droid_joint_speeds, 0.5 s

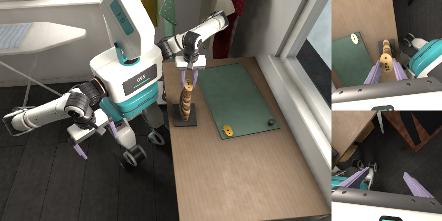R joints 153 66 -113 109 -55 115 -135, 320 -339 1092, 0 0 -100, 0 -100 0, 128. L joints 134 45 -92 116 -49 102 36, 308 168 1067, 0 1 -100, -63 -77 0, 42. Torso joints 265. Base. Camera 807 -398 1866, -46 38 -80, 66 75 -2

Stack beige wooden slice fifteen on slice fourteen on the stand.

[0.00, 0.00, 0.00, 0.00, 0.00, 0.00, 0.00, 0.00, -0.04, 0.00, -0.01, 0.07, -0.04, -0.06, 0.04, 0.77, 0.000, 0.000, 0.000, 0.000]
